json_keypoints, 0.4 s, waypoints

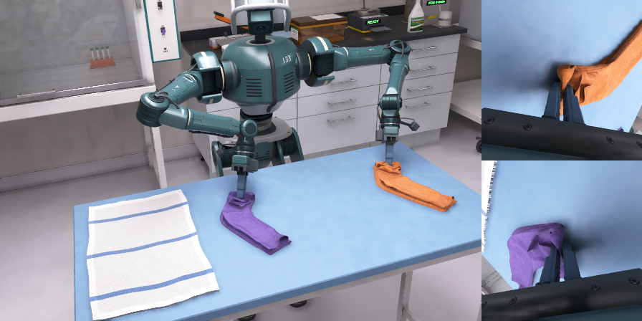R 392 -209 858, 43 -27 -86, -72 46 -51, 8. L 392 321 858, 45 -24 -86, 75 -42 51, 7. Base. Camera 1661 -567 1648, -86 25 -45, 30 95 -5
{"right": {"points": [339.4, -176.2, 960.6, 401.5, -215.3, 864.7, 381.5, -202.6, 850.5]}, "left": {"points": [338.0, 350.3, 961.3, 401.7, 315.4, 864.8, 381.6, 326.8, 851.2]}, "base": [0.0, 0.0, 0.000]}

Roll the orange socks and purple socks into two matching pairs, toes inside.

{"right": {"points": [355.0, -187.2, 981.2, 398.9, -214.9, 872.1, 376.9, -201.9, 863.4]}, "left": {"points": [354.3, 342.7, 982.4, 398.7, 318.9, 872.7, 377.4, 330.0, 864.6]}, "base": [0.1, -0.1, 0.000]}
